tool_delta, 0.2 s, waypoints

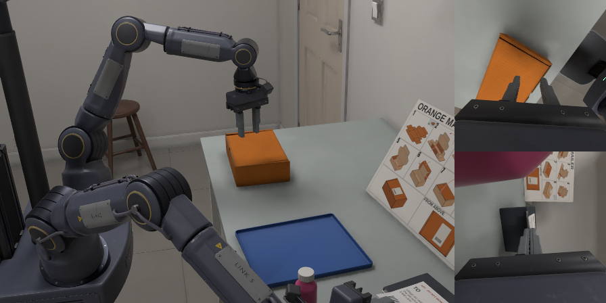R 241 654 743, 83 20 52, 17 -98 10, 0. L 27 578 1398, 0 100 0, -85 0 -53, 39. Base. Camera 733, -2 42 91, 100 6 0

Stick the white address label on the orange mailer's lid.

R500524490486500499499 B500500500
